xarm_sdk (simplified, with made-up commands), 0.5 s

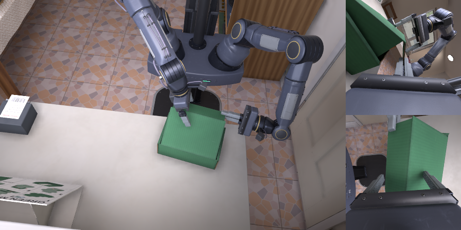R 444 -15 903, 1 34 -94, 100 -1 0, 110. L 429 124 887, -18 -98 0, -45 8 89, 3. Base. Camera 1084 -56 1790, -57 -2 -82, -11 99 5
right.set_servo_cartesian([443.9, -14.5, 902.8, 179.7, -19.9, 89.6])
right.set_gripper_position(849)
left.set_servo_cartesian([428.6, 124.4, 887.0, 89.8, -27.1, -10.3])
left.set_gripper_position(21)
base.move(0.0, 0.0, 0.0)

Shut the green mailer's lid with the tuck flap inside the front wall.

right.set_servo_cartesian([452.3, -14.9, 922.8, 180.4, -19.8, 89.2])
right.set_gripper_position(850)
left.set_servo_cartesian([428.7, 124.0, 887.2, 89.8, -27.1, -10.3])
left.set_gripper_position(0)
base.move(-0.1, 0.0, 0.0)
